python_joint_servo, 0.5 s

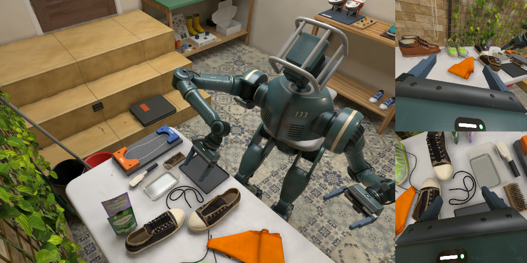R joints 110 43 -109 124 -121 80 96, 490 -172 881, 62 -13 -77, -18 -98 1, 92. L joints -26 18 58 142 101 -64 136, 326 337 939, 88 -47 -7, -48 -87 -10, 110. Torso joints 252. Base. Camera 970 287 1759, -53 -48 -70, -66 75 -1
right.servo_j([1.917, 0.755, -1.907, 2.164, -2.114, 1.393, 1.673])
right.gripper.move(0.092)
left.servo_j([-0.461, 0.313, 1.017, 2.475, 1.770, -1.112, 2.371])
left.gripper.move(0.110)
torso.move(0.252)
base.move(0.000, 0.000, 0.000)

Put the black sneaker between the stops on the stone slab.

base.move(0.015, 0.076, -0.020)
